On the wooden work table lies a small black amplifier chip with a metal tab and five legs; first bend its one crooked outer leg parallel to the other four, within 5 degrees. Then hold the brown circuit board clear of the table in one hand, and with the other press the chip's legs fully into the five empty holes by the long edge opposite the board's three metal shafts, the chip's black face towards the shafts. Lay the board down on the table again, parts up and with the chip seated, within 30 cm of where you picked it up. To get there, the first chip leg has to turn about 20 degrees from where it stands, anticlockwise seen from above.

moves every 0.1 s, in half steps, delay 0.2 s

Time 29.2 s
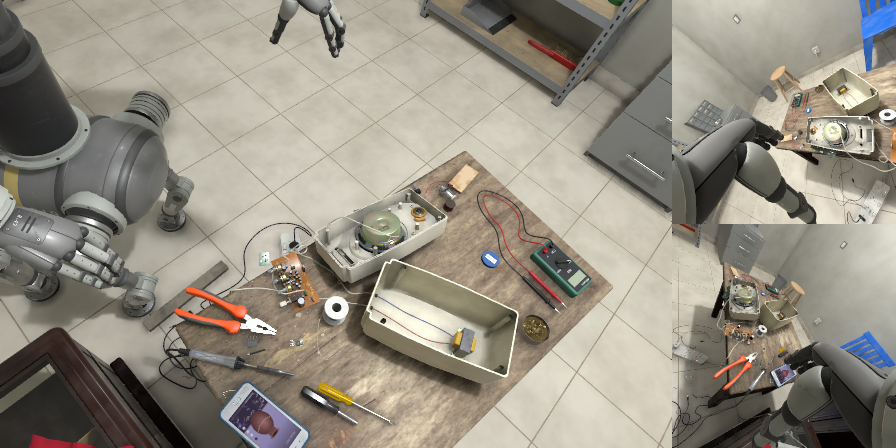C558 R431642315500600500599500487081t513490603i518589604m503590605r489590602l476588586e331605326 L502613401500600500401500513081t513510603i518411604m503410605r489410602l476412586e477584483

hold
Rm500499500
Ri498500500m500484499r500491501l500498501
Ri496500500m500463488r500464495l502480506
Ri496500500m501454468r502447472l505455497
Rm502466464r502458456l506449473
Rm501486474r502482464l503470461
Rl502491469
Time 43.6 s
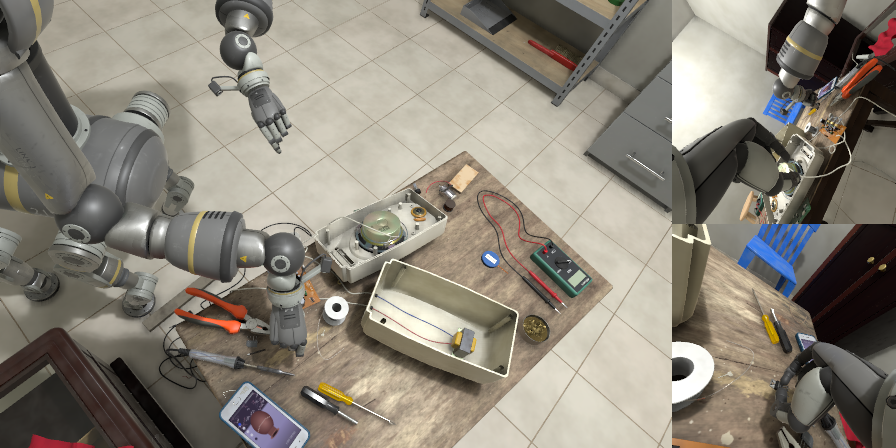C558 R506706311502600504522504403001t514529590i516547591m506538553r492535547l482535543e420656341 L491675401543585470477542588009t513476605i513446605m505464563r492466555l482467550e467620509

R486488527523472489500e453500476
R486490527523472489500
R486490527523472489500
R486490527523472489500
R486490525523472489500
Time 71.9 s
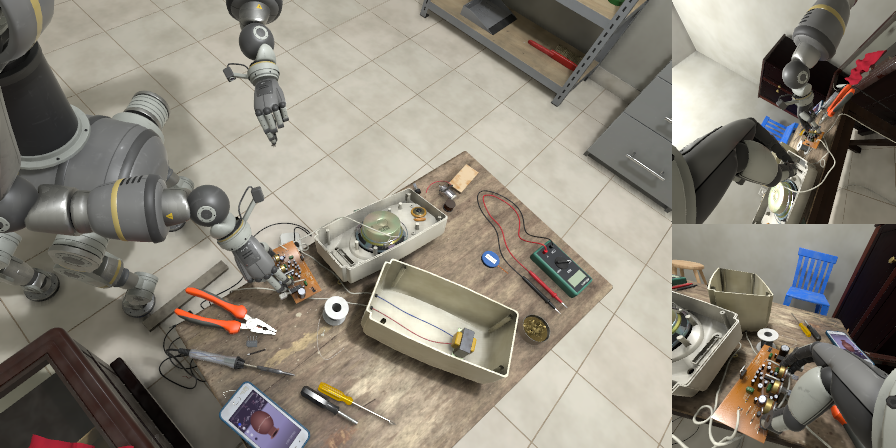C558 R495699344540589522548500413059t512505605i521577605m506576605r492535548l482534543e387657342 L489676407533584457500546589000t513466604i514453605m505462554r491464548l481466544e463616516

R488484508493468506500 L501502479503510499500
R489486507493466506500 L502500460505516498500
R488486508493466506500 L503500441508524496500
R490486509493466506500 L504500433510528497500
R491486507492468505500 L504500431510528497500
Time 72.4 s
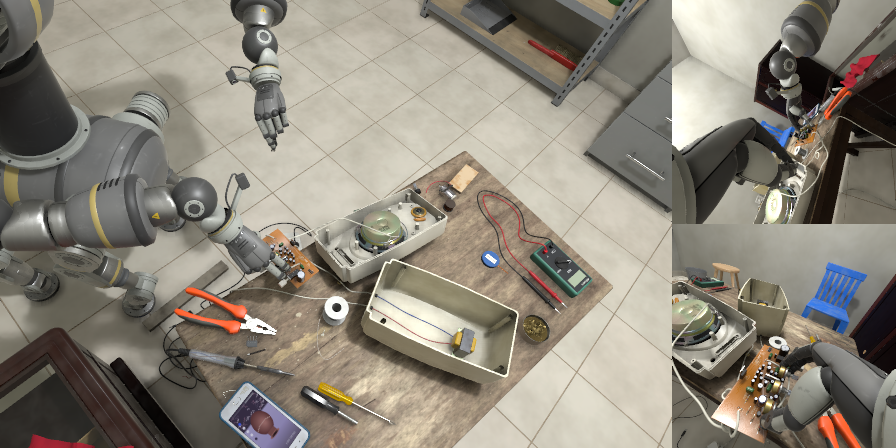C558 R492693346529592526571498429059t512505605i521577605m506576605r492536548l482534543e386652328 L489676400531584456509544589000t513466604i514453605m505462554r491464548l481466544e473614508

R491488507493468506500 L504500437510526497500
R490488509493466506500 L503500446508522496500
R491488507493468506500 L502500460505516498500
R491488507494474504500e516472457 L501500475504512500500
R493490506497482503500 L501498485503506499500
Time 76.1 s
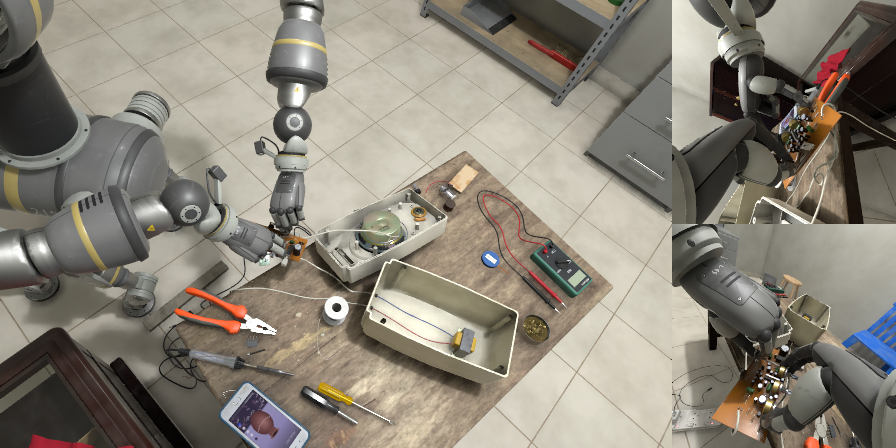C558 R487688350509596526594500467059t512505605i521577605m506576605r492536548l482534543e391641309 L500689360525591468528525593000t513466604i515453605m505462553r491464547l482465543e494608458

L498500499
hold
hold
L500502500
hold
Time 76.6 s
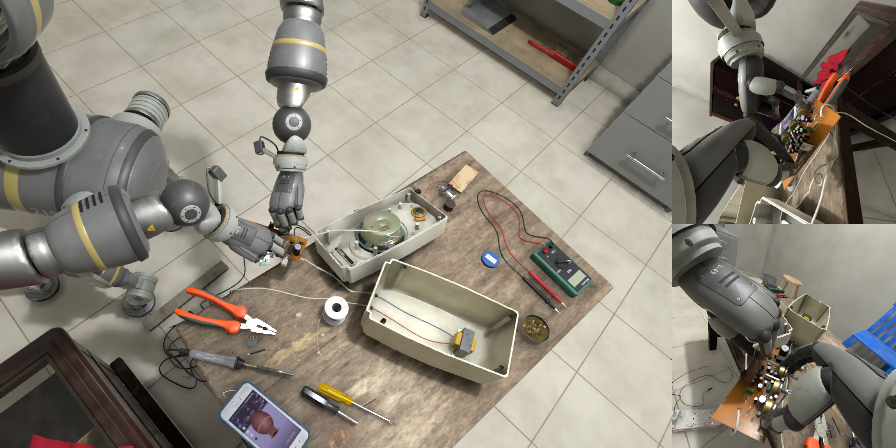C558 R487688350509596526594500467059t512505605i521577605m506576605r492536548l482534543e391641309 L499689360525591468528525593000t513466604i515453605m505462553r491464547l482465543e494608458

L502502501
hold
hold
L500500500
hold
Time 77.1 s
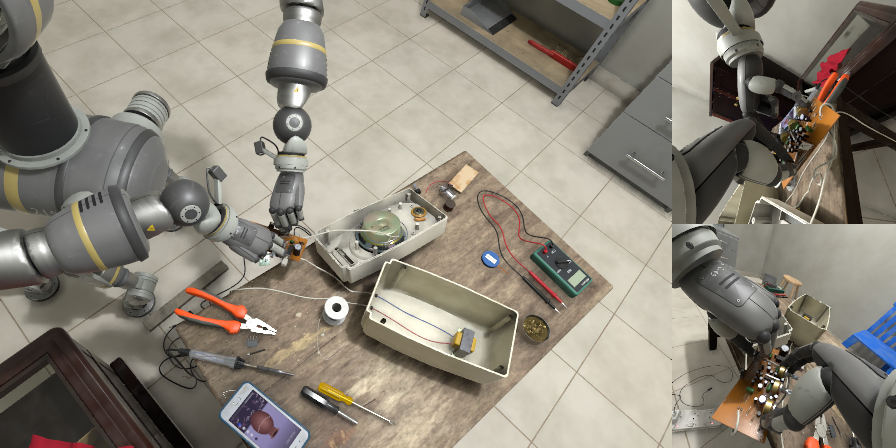C558 R487688350509596526594500467059t512505605i521577605m506576605r492536548l482534543e391641309 L500689360525591468528525593000t513466604i515453605m505462553r491464547l482465543e494608458

hold
L500500500495500502500
L499502502492502504500
L501504503
hold
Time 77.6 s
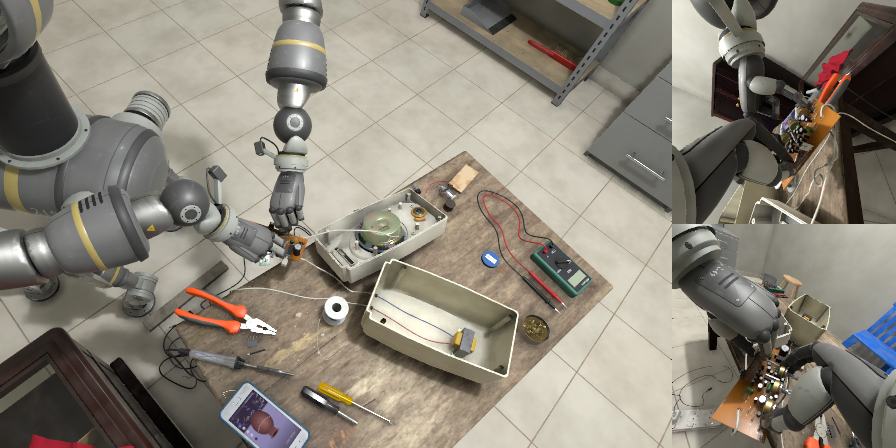C558 R487688350509596526594500467059t512505605i521577605m506576605r492536548l482534543e391641309 L499689360523591465528528592000t513466604i515453605m505462553r491464547l482465543e493611460

hold
hold
hold
L500502500
hold
L500502500t502491497
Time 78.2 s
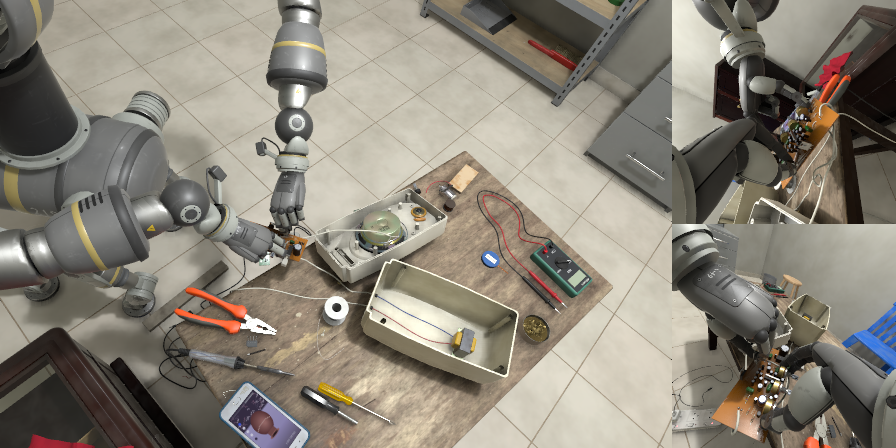C558 R487688350509596526594500467059t512505605i521577605m506576605r492536548l482534543e391641309 L500690360523591464528529592000t513466604i515453605m505462553r491464547l482465543e492611460

hold
L500502500
hold
hold
hold
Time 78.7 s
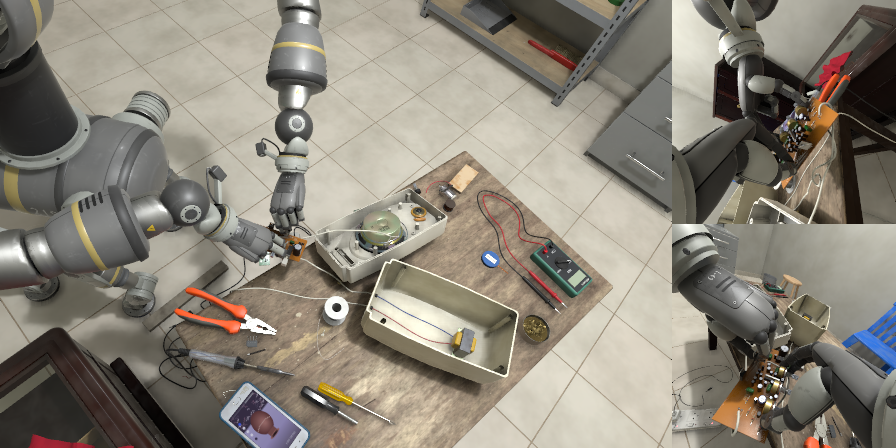C558 R487688350509596526594500467059t512505605i521577605m506576605r492536548l482534543e391641309 L500690360523591464528529592000t514465604i515453605m505462553r491464547l482465543e492612460

hold
L500500500501498498500
L500498500
hold
L500498500
hold
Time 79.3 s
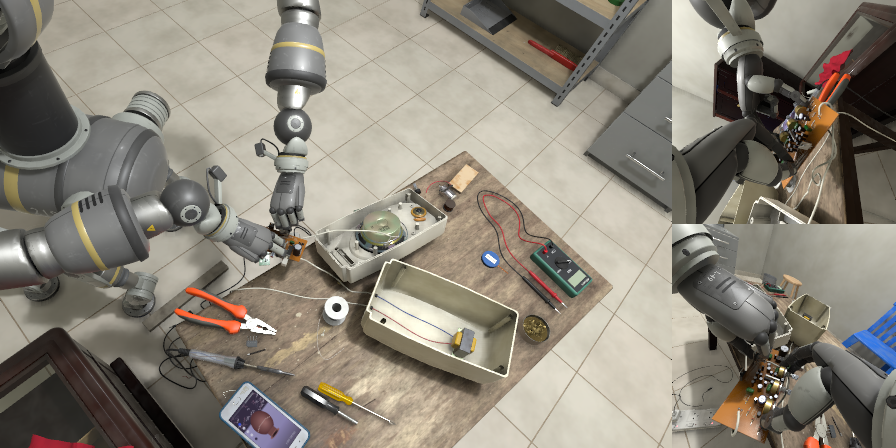C558 R487688350509596526594500467059t512505605i521577605m506576605r492536548l482534543e391641309 L500690360524591465528528592000t514466604i515453605m505462553r491464547l482465543e492611460

Lt501493498i500507498
Lt500498499i500502499
Lt500501500i501500500
Li500499500
Li500499500
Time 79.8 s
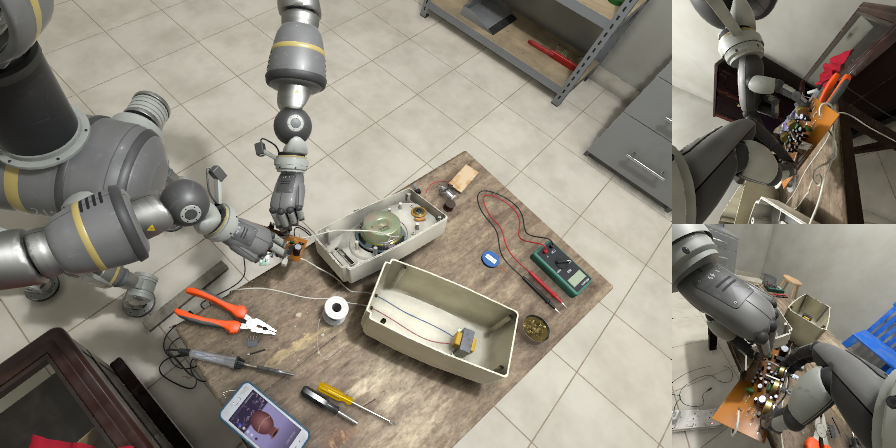C558 R487688350509596526594500467059t512505605i521577605m506576605r492536548l482534543e391641309 L500690360524591465528528592000t514467604i514452605m505462553r491464547l482465543e492611460

Lt500501500i500499500
Lt500503500i500497500
Lt500504500i500497500
Lt500505500i499497500m500500502r500500501l500501501
Li499499500m500500505r500501504l501502502
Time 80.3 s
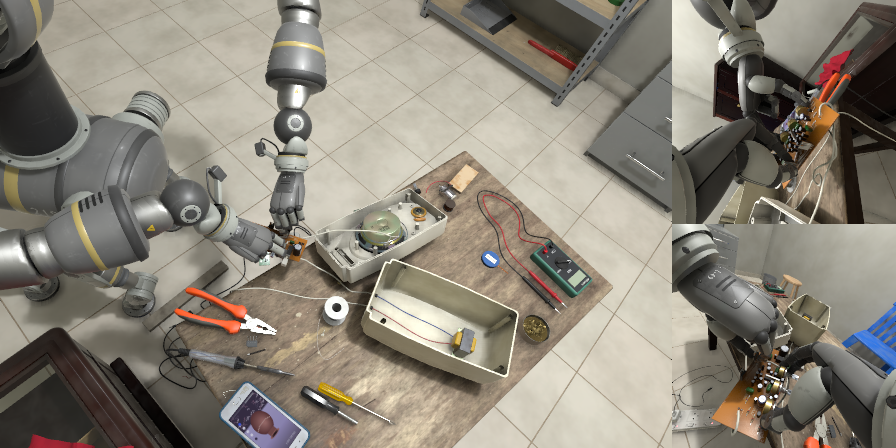C558 R487688350509596526594500467059t512505605i521577605m506576605r492536548l482534543e391641309 L500690360524591465528528592000t514469605i514450605m505462553r491464547l482465543e492611460

Lt499502500m500500504r500501503l500502504
Lt499501500m500501505r500501505l500501503
Lm500500503r500501504
Lr500501504l500500501
Lm500500502r500500502l500500501
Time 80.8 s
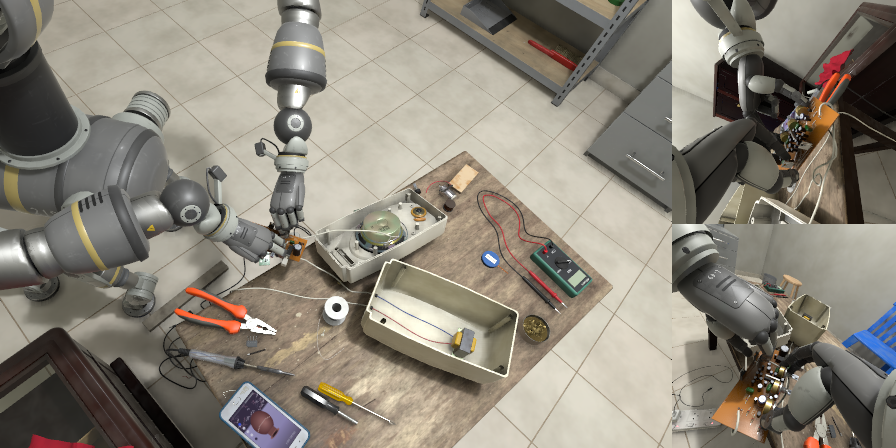C558 R487688350509596526594500467059t512505605i521577605m506576605r492536548l482534543e391641309 L500690360524591465528528592005t513473605i513448605m505463559r492466552l482467547e492611460

L499498502l500500501
L501492503r500500501l500500501
L500486504m500500501l501500501
L500474513i499500500l501500501
L498466523l500500501
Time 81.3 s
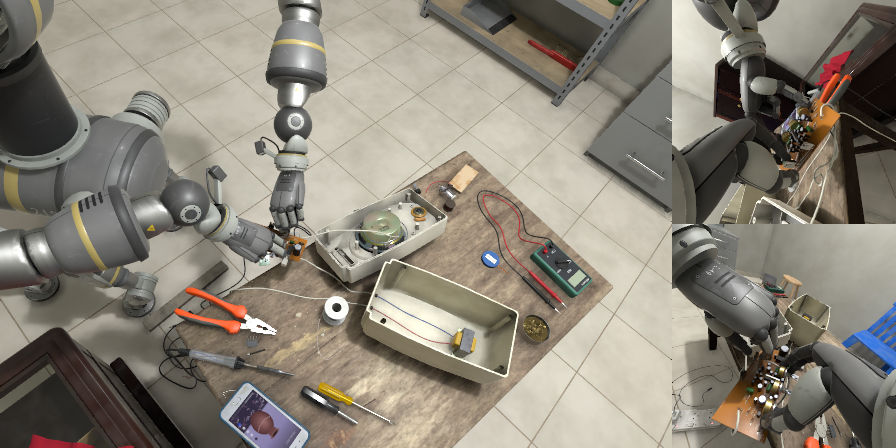C558 R487688350509596526594500467059t512505605i521577605m506576605r492536548l482534543e391641309 L500688361524591465528528592005t513473605i513448605m505463561r492466556l482467548e493610460

L497462531l500500502
L494466532
L497474526
L497484518
L498494510
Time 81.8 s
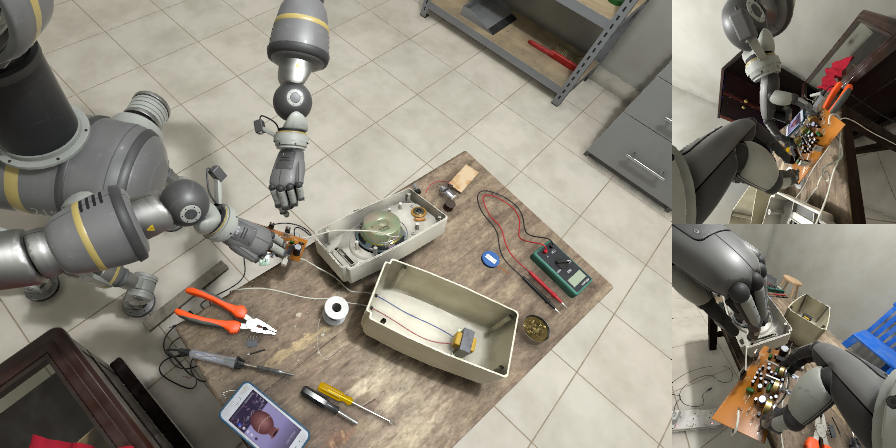C558 R487688350509596526594500467059t512505605i521577605m506576605r492536548l482534543e391641309 L499679368524591465528528592005t513473605i513448605m505463562r492466556l482467550e495601468

L499498504
hold
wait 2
Lt500504501i500494501m500500504
Lt500515502i499482502m499498518
Lt500528501i504472501m498481535
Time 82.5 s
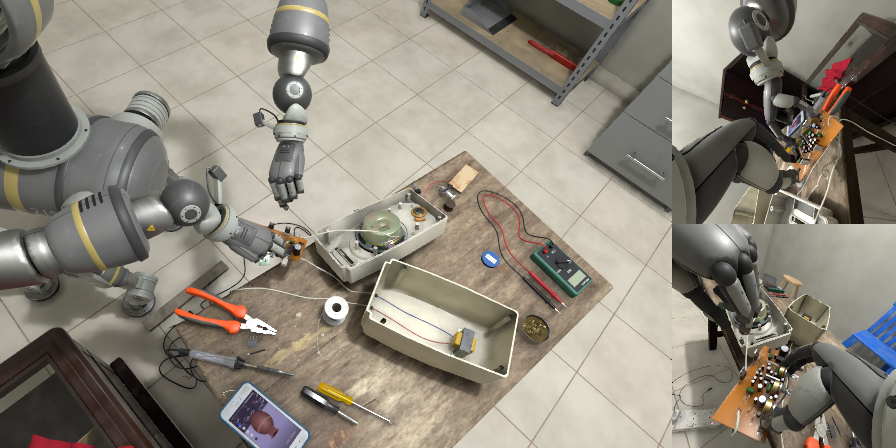C558 R487688350509596526594500467059t512505605i521577605m506576605r492536548l482534543e391641309 L499678369524591465528528592007t513474605i513446606m505463563r492466556l482467550e495601470

Lt500531498i506474499m498457537
Lt500523497i506481497m500457523
Li504491497m502466506
hold
hold
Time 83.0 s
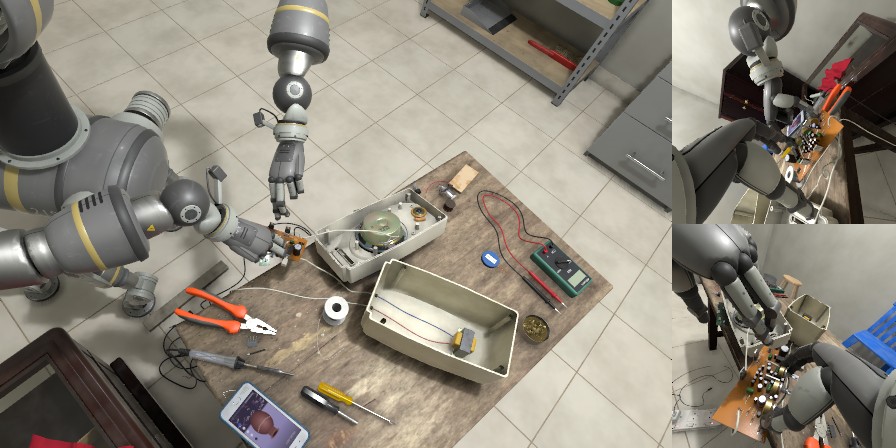C558 R487688350509596526594500467059t512505605i521577605m506576605r492536548l482534543e391641309 L498678369524591465528528592081t513509604i519412604m505415605r492466556l482467550e495601470

R500496500 L501500503498504493500t500499500i500505501m500503500
R500494500 L500500504497510486500t500495501i500509501m500508500
R500492500 L500500506496514477500t500492501i500511501m500510500
R500490500 L502500507496518471500t500490501i500511500m500511500
R500488500 L501500509497520469500t500490500i500510500m500511500
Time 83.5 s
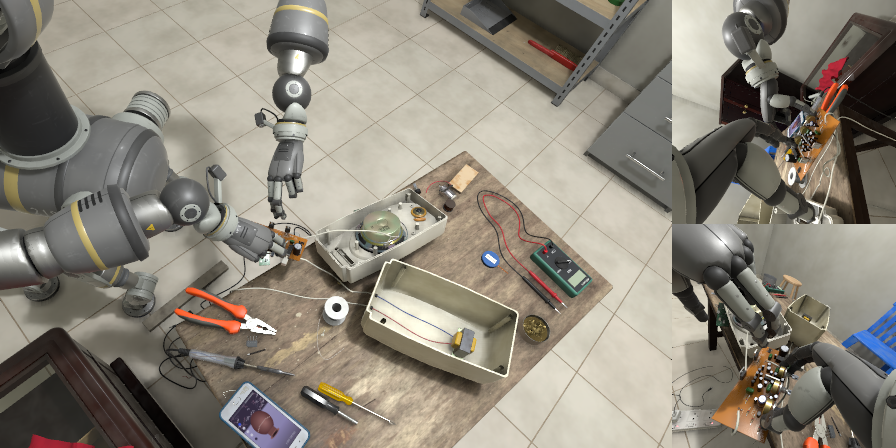C558 R487687350509596526594500467059t512505605i521577605m506576605r492536548l482534543e391641309 L499678370531587461536527589073t513505604i520420605m505419605r492466556l482467550e495602472

R500488500 L501500509495520468500t500489500i500505500m500505500
R498488499 L499500508495520468500t500494500i500505500m500505500
R500490500 L500502511495520468500t500495500m500504500
R500492500 L503500510495520468500t500499500i500501500m500501500
R499492502 L501502509495518468500t500494500i500503500m500502500r500500499l500500499
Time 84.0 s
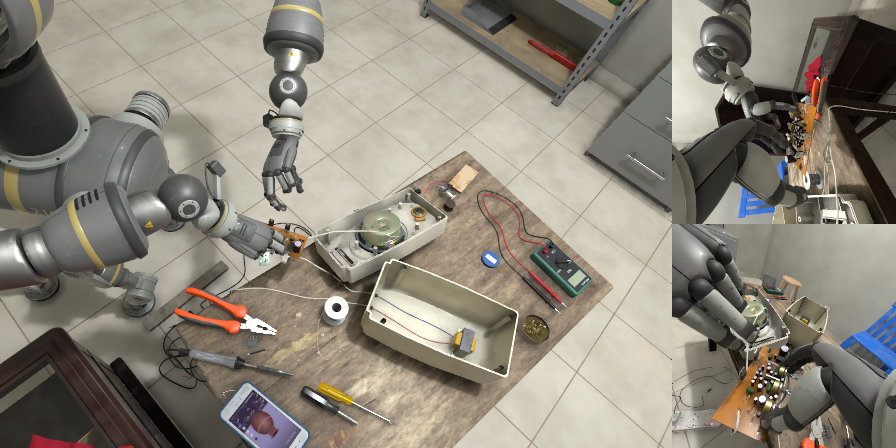C558 R487684350509596526594500467059t512505605i521577605m506576605r492536548l482534543e391640308 L500678372548572449561515578048t513492604i520432605m505431605r492466556l482467550e492607477

L503500510495518468500t500499500i500501500r500500499
R500496500 L501502509497520469500t500499500m500501500
L503502510497520469500t500499500m500501500r500500501
L503500510495520468500t500499500r500500501l500500501
L502502511495520468500
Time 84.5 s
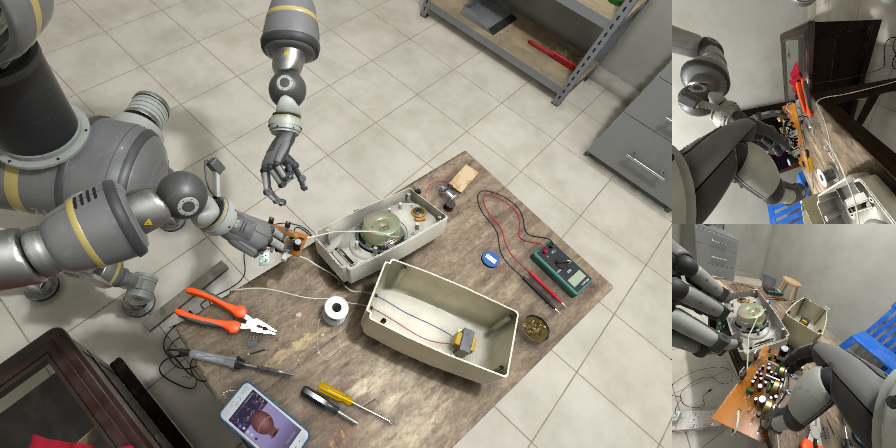C558 R487683350509596526594500467059t512505605i521577605m506576605r492536548l482534543e391640308 L500677374556555438575499566045t513490605i520433605m505432605r492466555l482467549e488612483

L503502510495520468500
L504502508495520468500
L503502510495520468500
L503502510495518468500
L505502508495518468500
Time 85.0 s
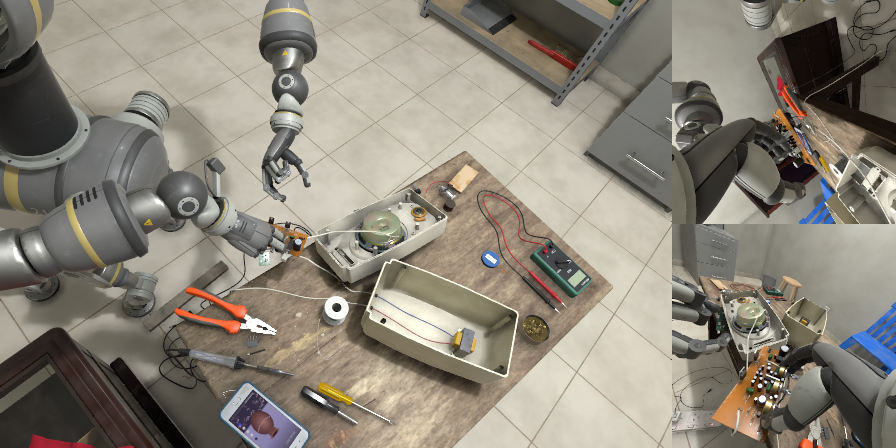C558 R487683350509596526594500467059t512505605i521577605m506576605r492536548l482534543e391640308 L501677376556535425583477552044t513489605i520433605m505433605r492466556l482467550e481621488

L504502506497520469500
L503504503497520469500
L504508501495520468500
L503512499494520470500
L501510496494520470500
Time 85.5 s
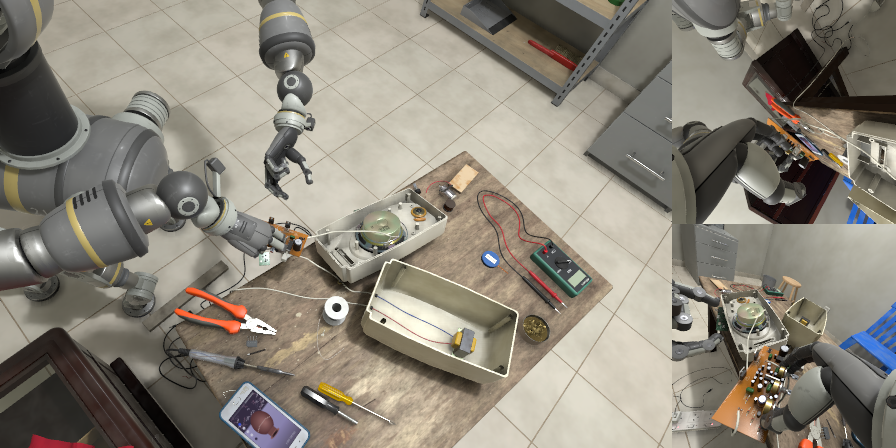C558 R487683350509596526594500467059t512505605i521577605m506576605r492536548l482534543e391640308 L502678377549516414581454538044t513489605i520433605m505433605r492466556l482467550e474629490

L502510494495518468500
L504512495495518468500
L504512495495520468500
L502510494495520466500
L501510496497520467500
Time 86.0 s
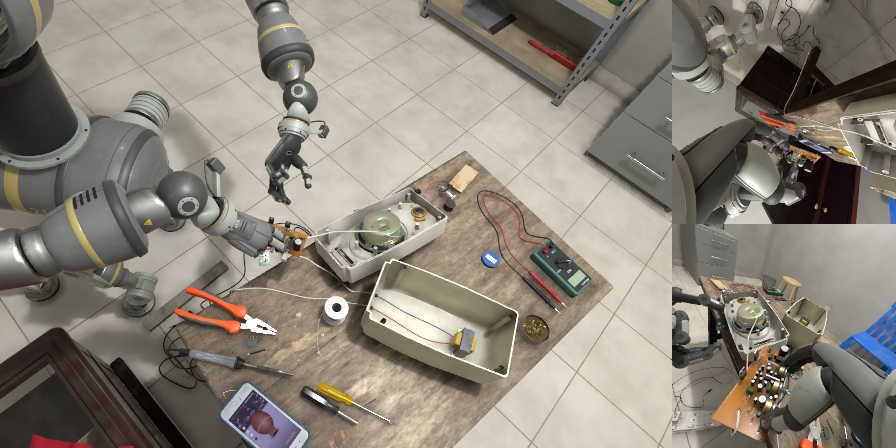C558 R487683350509596526594500467059t512505605i521577605m506576605r492536548l482534543e391640308 L502681376532497405568432525044t513489605i520433605m505433605r492466556l482467550e470635487

L504510495497520469500
L504510495495520468500
L504510495495518468500
L504508495495518468500
L504510495495520468500
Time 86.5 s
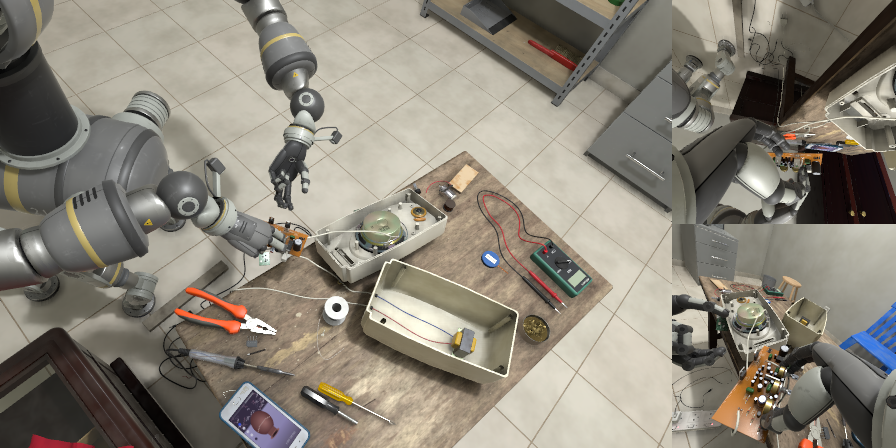C558 R487683350509596526594500467059t512505605i521577605m506576605r492536548l482534543e391640308 L503683374514487402551416518044t513489605i520433605m505433605r492466556l482467550e468638483

L504510495495520468500
L504510495497520469500
L504508495497520469500
L505508493495520468500
L503510493494518470500
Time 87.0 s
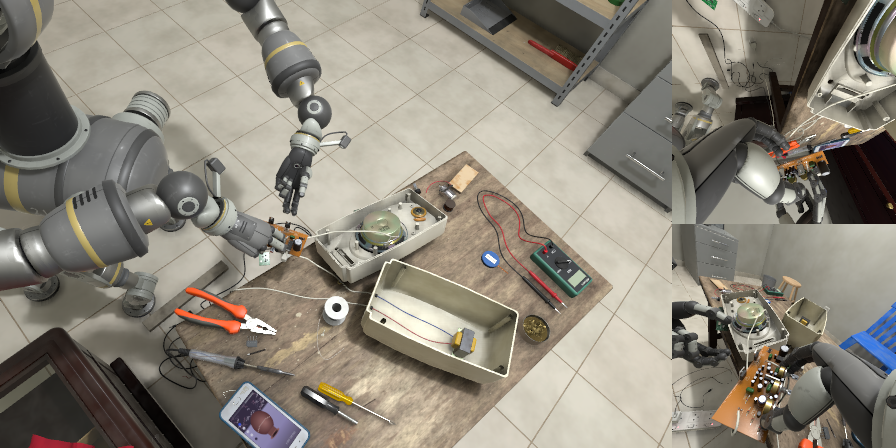C558 R487683350509596526594500467059t512505605i521577605m506576605r492536548l482534543e391640308 L503685373490482402527405515044t513489605i520433605m505433605r492466556l482467550e468640477

L500508487495516473500
L499506480498514478500
L496506475499508487500
L493506474500504494500
L492504480
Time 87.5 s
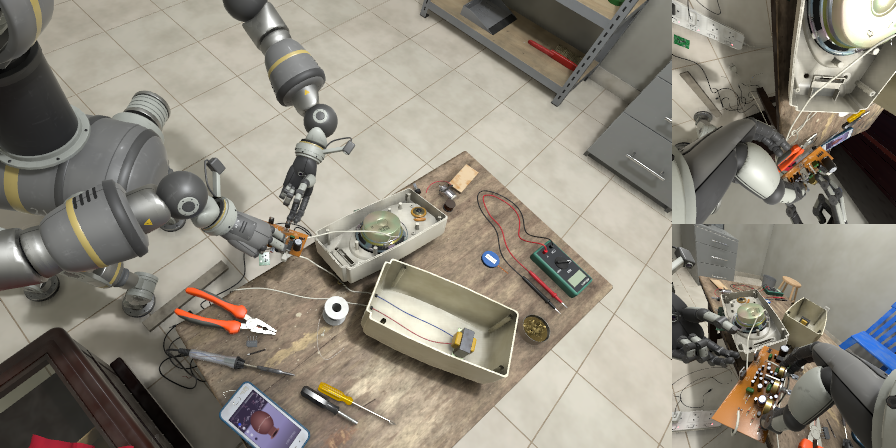C558 R487683350509596526594500467059t512505605i521577605m506576605r492536548l482534543e391640308 L502688368472483405507402516044t513489605i520433605m505433605r492466556l482467550e469641471

L497502486
L498502493
hold
hold
hold
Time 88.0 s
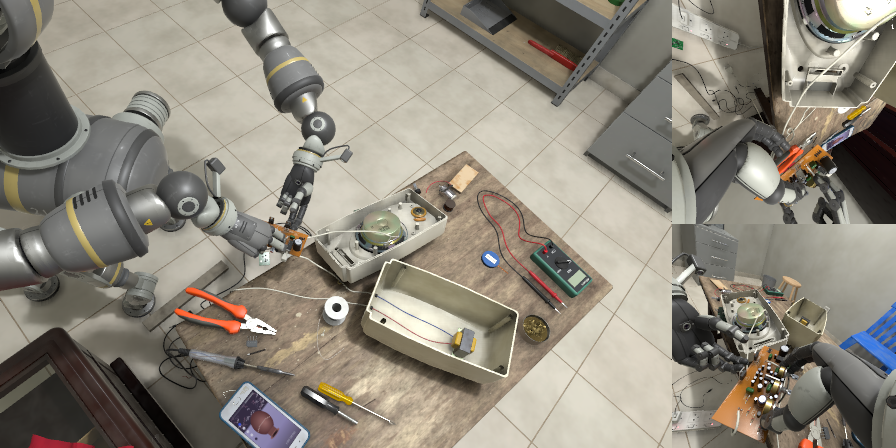C558 R487683350509596526594500467059t512505605i521577605m506576605r492536548l482534543e391640308 L501688366472483406506401516044t513489605i520433605m505433605r492466556l482467550e469641468

hold
L500498496
L498498493
L496496488
L495496485
L496496483
L496496488
L496498492
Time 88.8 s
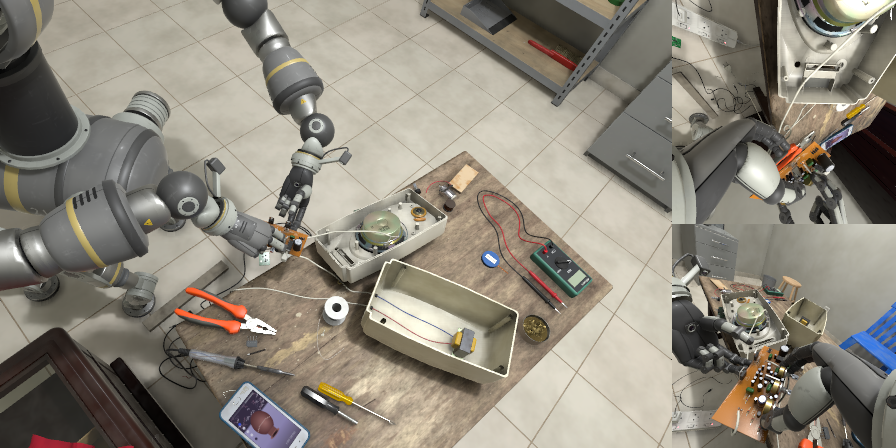C558 R487683350509596526594500467059t512505605i521577605m506576605r492536548l482534543e391640308 L500687363472483406506401516044t513489605i520433605m505433605r492466556l482467550e469641466

L498498495
hold
L501500498
Lt500498500i500501500m500501500
Lt500495500i500505500m500505500
